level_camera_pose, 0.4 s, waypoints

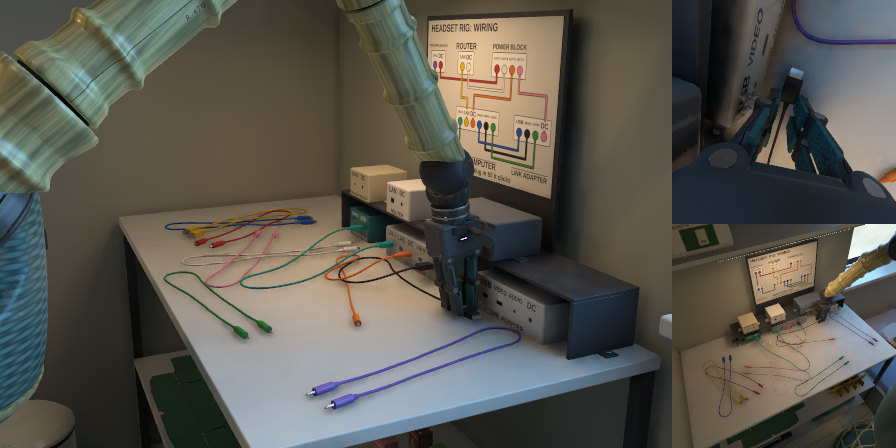R 209 440 1148, 14 99 5, -89 14 -44, 19. Camera 464, 0 26 97, 100 1 0
R552610537514599505411514456019

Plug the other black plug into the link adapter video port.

R549606542514599504411514456000
